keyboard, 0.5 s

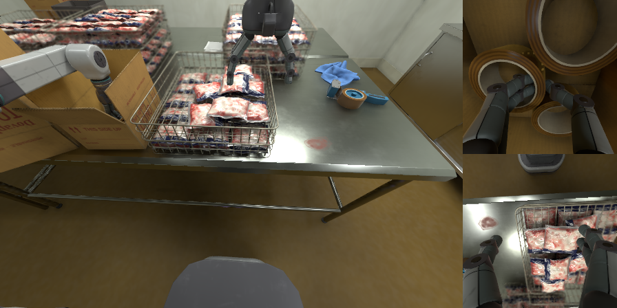R 65 190 372, 0 100 0, -100 0 6, 123, tips 0 -71 146, 12 69 147, -12 69 147. L -462 441 511, -5 100 -8, 100 4 -5, 10, tips 0 13 145, 12 -13 146, -12 -15 146. Camera 484, -1 80 59, 100 1 0

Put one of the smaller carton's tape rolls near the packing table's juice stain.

R> x1 L> d1 r65 x10
